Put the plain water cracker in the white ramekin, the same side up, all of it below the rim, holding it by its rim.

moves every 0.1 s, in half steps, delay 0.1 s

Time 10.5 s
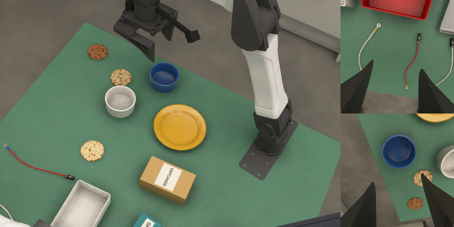C558 R519737443502600498444500417075 L437739320502600500444501417075

hold
R493502489500498500500
R483504474500492500500
R469508450500486502500
R454512425500478502500
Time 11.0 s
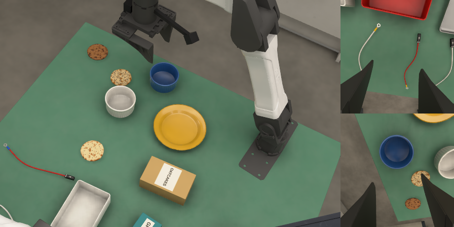C558 R516738440501600498448499415075 L437739320502600500444501417075

R445518408500472502500
R440520399500470504500
R440522397500470504500
R438520397500468502500
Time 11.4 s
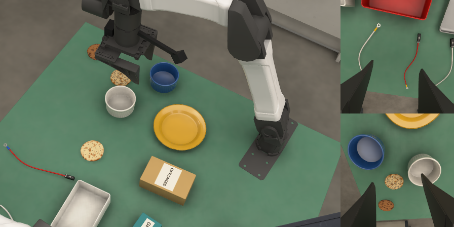C558 R506741424499600499463498407075 L437739320502600500444501417075

R437520395500468502500
R433520392500468504500
R435522393500468504500
R433524392500468504500
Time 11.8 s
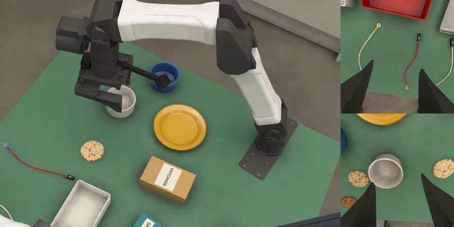C558 R496744406498600498481498402075 L437739320502600500444501417075

R436528397500470504500
R442532405500472502500
R456538423500476502500
R469544447500480502500
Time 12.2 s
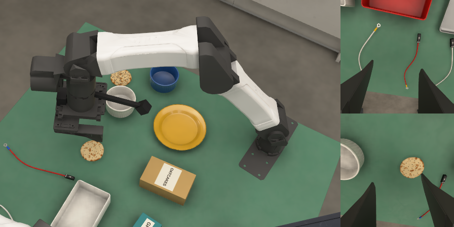C558 R485749390495600498498497400075 L437739320502600500444501417075

R485538468500486500500
hold
R497510494
hold
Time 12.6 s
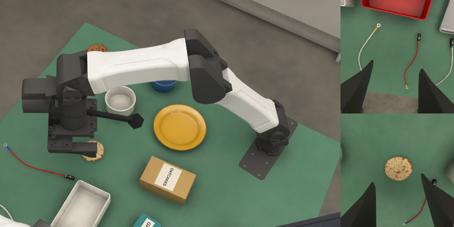C558 R483753386495600497504498400075 L437739320502600500444501417075

R498506498500498500490
R498516498498498500500
R498534498
R499548494498498498500
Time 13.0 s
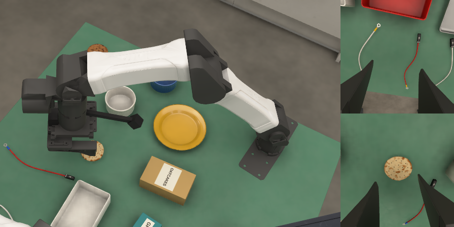C558 R483755386494600497504497400065 L437739320502600500444501417075

R500552496498498498500
R500544500
R502536496
R502524496
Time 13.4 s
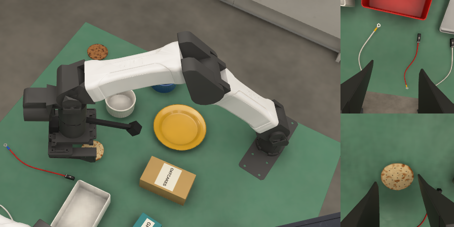C558 R483762385495600496505496400065 L437739320502600500444501417075

R502516500
hold
hold
R502508498498498498497
R502508498498498498496
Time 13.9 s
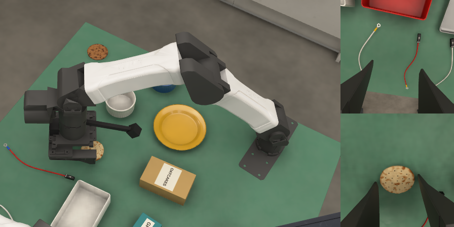C558 R482763386495600496504496400065 L437739320502600500444501417075

hold
R502506500500500500497
hold
R502506498500500498497
